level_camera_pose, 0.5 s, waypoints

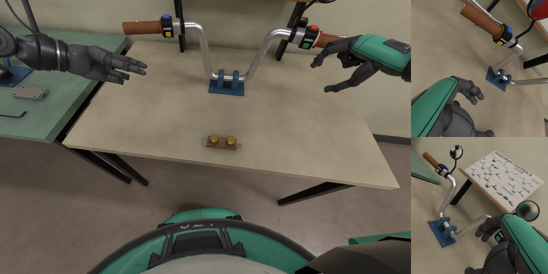R 301 237 328, -21 89 41, -40 -46 79, 54, tips 15 12 124, 23 81 125, 6 81 125, -10 41 66, -22 40 59. L -169 238 347, 95 32 -3, 15 -55 -82, 54, tips 15 -12 124, 24 -81 125, 6 -81 125, -10 -40 66, -22 -39 59. Base. Head -6 52. Camera 502, 1 85 52, 100 -1 0
R575559332479589541460454579054t500500500i500500500m500500500r500500500l500500500 L458560337595532497515445418054t500500500i500500500m500500500r500500500l500500500 B500500500 E500500

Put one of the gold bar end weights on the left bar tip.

R575559332479589541460454579053 L483568328564574478507466406054i500499500m501500500
